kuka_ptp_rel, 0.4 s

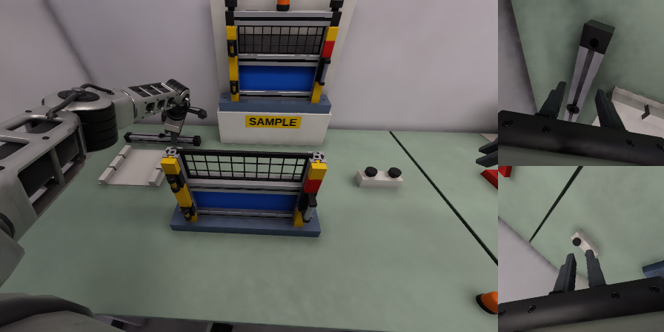R joints 120 69 -112 107 -92 75 146, 488 -341 244, 40 0 -92, -87 32 -38, 17. L joints 81 30 -103 31 -104 66 -68, 630 446 44, 18 37 -91, -95 -17 -26, 48. Torso joints 403. Base. Head 15 45. Camera 118 21 478, 68 18 -71, 26 -97 0

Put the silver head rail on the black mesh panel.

L: PTP_REL {A1 -2.66, A2 -3.97, A3 1.18, A4 -9.30, A5 1.62, A6 -2.43, A7 -5.02}
